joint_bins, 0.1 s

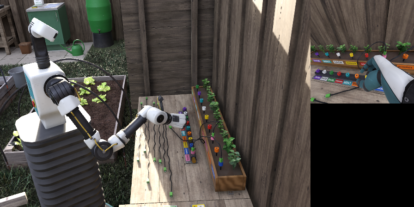R joints 14 25 103 26 -59 57, 580 -312 163, 44 55 -71, 81 -59 5, 10, tips 15 29 124, 15 65 125, 6 43 74, -10 40 66, -21 39 59. Torso joints 420. Base. Camera -248 -1540 1066, 43 77 -47, 86 -51 -6

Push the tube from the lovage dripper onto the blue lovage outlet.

136 118 117 134 124 107 27 128 128 128 128 128 128 128 128 128 128 128 128 128 128 128 128 128 128 128
